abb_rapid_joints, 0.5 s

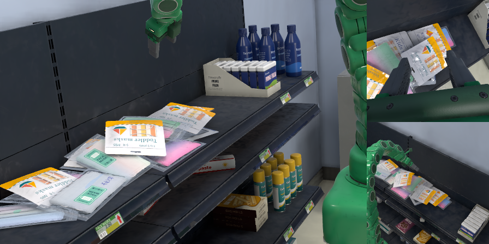R joints -27 4 -5 22 -36 25 -132, 618 106 284, 47 -53 -71, -32 -85 43, 62. Camera -266 1478 521, 50 -82 -27, -86 -50 -10
MoveAbsJ [-27.2,3.6,-4.6,21.7,-36.0,25.1,-131.6], vmax, fine, tool0;
g_MoveTo 62.0;

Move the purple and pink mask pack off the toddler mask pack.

MoveAbsJ [-33.4,5.8,0.5,19.8,-30.1,23.5,-131.5], vmax, fine, tool0;
